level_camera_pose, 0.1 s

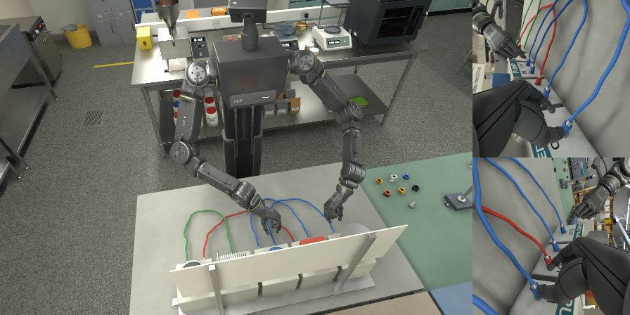R 116 990 545, 9 84 -54, 99 0 15, 15, tips 13 20 104, 13 59 105, 6 37 59, -8 34 54, -18 33 48. L 367 986 591, 23 82 -52, 97 -13 22, 14, tips 12 -21 104, 13 -59 105, 6 -37 61, -9 -35 53, -18 -33 49. Base. Camera 1932, -2 72 69, 100 3 0
R529748386509584446599500515015t500500500i500500500m500500500r500500500l500500500 L592747398523582448597487522014t500500500i500500500m500500500r500500500l500500500 B500500500

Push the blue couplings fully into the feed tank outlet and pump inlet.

R522733397500586448600500499018t500498500i500502500m500500502r500500502l501500502 L594733410522586453592497538018t500502500i500498500m500500502r500500501l500500501
